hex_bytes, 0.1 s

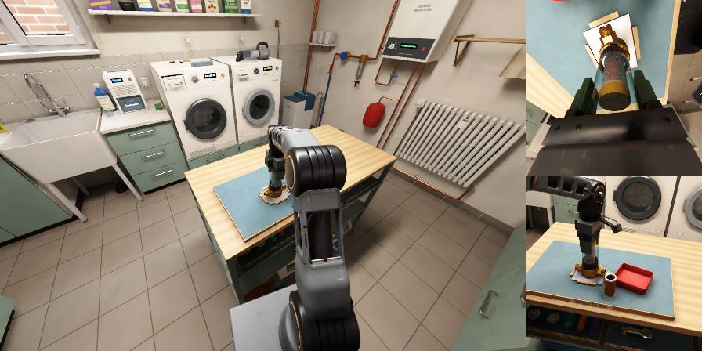R 56 498 590, 0 100 0, 42 0 -91, 57. Camera 656, 0 66 76, 100 0 0

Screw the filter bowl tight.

8008008007FD7FEAD67D0
